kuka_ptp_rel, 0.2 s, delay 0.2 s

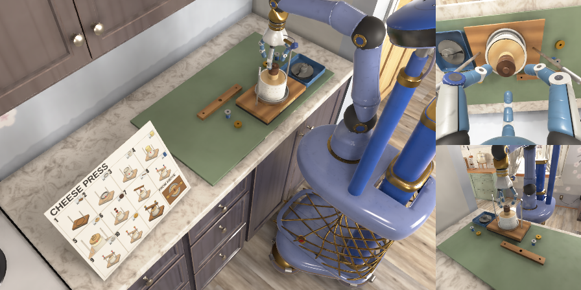R joints -32 6 -33 97 3 78 -57, 448 9 221, 0 0 -100, 57 82 1, 64, tips 0 -40 146, 34 20 146, -34 20 147. Torso joints 507. Base. Camera -229 1039 1231, 43 -45 -78, -74 -68 -1

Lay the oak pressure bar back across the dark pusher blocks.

PTP_REL {A1 0.13, A2 6.50, A3 0.36, A4 -5.29, A5 3.32, A6 -0.23, A7 7.87}
GRIP(64.0)
